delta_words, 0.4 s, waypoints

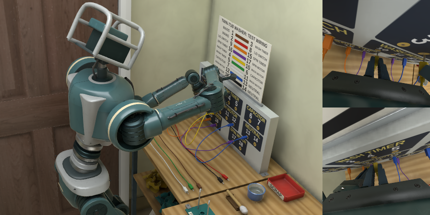R 332 931 1720, 39 86 34, 39 18 -90, 11. L 306 1015 1782, 57 82 -6, 38 -33 -86, 11. Base. Camera 1149, 2 49 87, 100 -5 0

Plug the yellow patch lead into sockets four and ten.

R right 22 down 2 away 9 close 11 L right 22 down 1 away 10 tipaway 0 close 11 B500500500
